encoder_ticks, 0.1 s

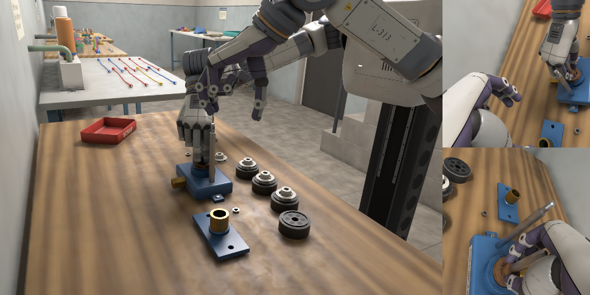R joints 63 22 -54 71 70 -65 -18, 675 -52 833, 3 5 -100, 57 82 5, 10, tips 13 34 124, 24 59 125, 5 58 125, -10 43 56, -22 42 51. L joints 79 16 -40 55 70 -87 -30, 710 111 988, 0 0 -100, -53 84 0, 64, tips 15 -7 124, 24 -86 126, 6 -86 125, -10 -40 66, -21 -39 60. Torso joints 592. Base. Camera 1021 542 1136, -51 -77 -38, -84 55 3
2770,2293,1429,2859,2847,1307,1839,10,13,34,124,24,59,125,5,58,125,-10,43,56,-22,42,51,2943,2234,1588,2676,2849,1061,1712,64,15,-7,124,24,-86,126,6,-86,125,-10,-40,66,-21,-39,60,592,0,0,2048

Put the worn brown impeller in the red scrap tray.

2778,2297,1433,2870,2849,1297,1848,0,17,61,114,21,45,120,5,45,119,-11,44,55,-21,41,51,2942,2236,1588,2682,2849,1060,1715,64,15,-8,124,24,-86,126,6,-86,125,-10,-40,66,-21,-39,59,592,0,0,2048
